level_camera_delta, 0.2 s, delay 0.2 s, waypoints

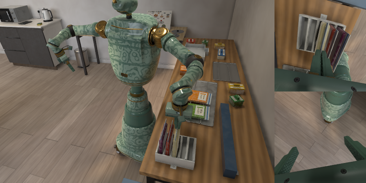R -543 608 1295, 29 94 18, 52 0 -85, 110. L 154 625 636, 2 100 7, -95 -1 31, 2. Base. Camera 1702, -3 55 83, 100 6 0

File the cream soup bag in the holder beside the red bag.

R500500501499500500500 L507529512493500503498 B500500500
